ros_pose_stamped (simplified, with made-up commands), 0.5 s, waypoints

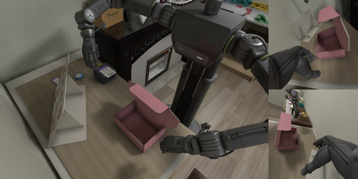R 508 -283 332, -12 12 -99, 67 75 1, 80, tips 12 -7 104, 18 85 105, 3 86 105, -10 86 102, -23 85 87. L 509 213 175, -12 -7 -99, -49 87 -1, 35, tips 12 -16 104, 17 -63 106, 3 -64 106, -11 -64 102, -23 -65 92. Base. Camera 824 305 824, -48 -49 -73, -73 69 2
right_pose: {position: {x: 0.5078, y: -0.2835, z: 0.3324}, orientation: {x: -0.355, y: -0.931, z: -0.033, w: 0.078}}
right_gripper: {position: 0.0797}
right_thumb: {thumb_x: 0.0125, thumb_y: -0.0066, thumb_z: 0.1044}
right_index: {index_x: 0.0176, index_y: 0.0855, index_z: 0.1055}
right_middle: {middle_x: 0.0033, middle_y: 0.0858, middle_z: 0.1053}
right_ring: {ring_x: -0.0104, ring_y: 0.0861, ring_z: 0.1025}
right_little: {little_x: -0.0235, little_y: 0.0849, little_z: 0.0874}
left_pose: {position: {x: 0.5090, y: 0.2134, z: 0.1748}, orientation: {x: 0.252, y: -0.965, z: 0.021, w: 0.066}}
left_gripper: {position: 0.0352}
left_thumb: {thumb_x: 0.0121, thumb_y: -0.0155, thumb_z: 0.1042}
left_index: {index_x: 0.0174, index_y: -0.0629, index_z: 0.1055}
left_middle: {middle_x: 0.0034, middle_y: -0.0637, middle_z: 0.1056}
left_ring: {ring_x: -0.0108, ring_y: -0.0641, ring_z: 0.1020}
left_little: {little_x: -0.0233, little_y: -0.0653, little_z: 0.0916}
base: {forward: 0.0000, left: 0.0000, turn_left: 0.000}

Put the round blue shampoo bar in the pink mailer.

right_pose: {position: {x: 0.5079, y: -0.4371, z: 0.3699}, orientation: {x: -0.639, y: -0.765, z: -0.055, w: 0.063}}
right_gripper: {position: 0.0793}
right_thumb: {thumb_x: 0.0125, thumb_y: -0.0068, thumb_z: 0.1047}
right_index: {index_x: 0.0175, index_y: 0.0855, index_z: 0.1057}
right_middle: {middle_x: 0.0033, middle_y: 0.0860, middle_z: 0.1053}
right_ring: {ring_x: -0.0103, ring_y: 0.0861, ring_z: 0.1025}
right_little: {little_x: -0.0234, little_y: 0.0850, little_z: 0.0875}
left_pose: {position: {x: 0.5091, y: 0.2134, z: 0.1742}, orientation: {x: 0.251, y: -0.965, z: 0.020, w: 0.066}}
left_gripper: {position: 0.0358}
left_thumb: {thumb_x: 0.0122, thumb_y: -0.0153, thumb_z: 0.1042}
left_index: {index_x: 0.0173, index_y: -0.0630, index_z: 0.1055}
left_middle: {middle_x: 0.0033, middle_y: -0.0636, middle_z: 0.1055}
left_ring: {ring_x: -0.0109, ring_y: -0.0640, ring_z: 0.1020}
left_little: {little_x: -0.0233, little_y: -0.0654, little_z: 0.0916}
